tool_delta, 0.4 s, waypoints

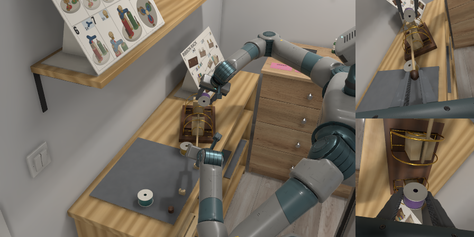R 128 924 1482, -26 83 49, -94 -34 7, 57. L 80 969 1157, -13 54 83, 94 34 -7, 21. Base. Camera 1894, 0 57 82, 100 0 0

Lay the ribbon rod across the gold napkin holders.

R500500500500500500490 L523500532500500499479 B500500500
